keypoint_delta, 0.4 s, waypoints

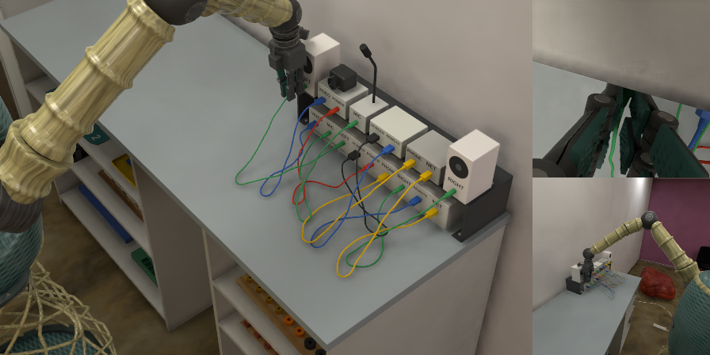R 13 1202 1602, 8 100 6, 61 0 -79, 10. Base. Camera 2202, -3 68 73, 100 4 0

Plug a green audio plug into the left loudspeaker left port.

R501503502481499529525499472 B500500500
